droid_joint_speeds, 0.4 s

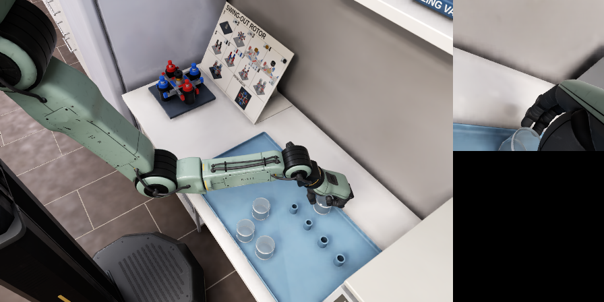R joints 32 18 79 0 -60 1, 625 -322 54, 1 -1 -100, 84 -54 2, 52, tips 19 22 149, 31 93 150, 8 92 150, -13 48 79. Torso joints 684. Base. Camera 91 -565 949, 36 51 -79, 81 -59 -2

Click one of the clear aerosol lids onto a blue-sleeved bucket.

[0.00, 0.00, 0.00, 0.00, 0.00, 0.00, 0.72, 0.000, 0.003, 0.000, 0.000, -0.015, 0.000, -0.001, -0.006, 0.000, 0.000, 0.000, 0.000, 0.000, 0.000, 0.000, 0.000]
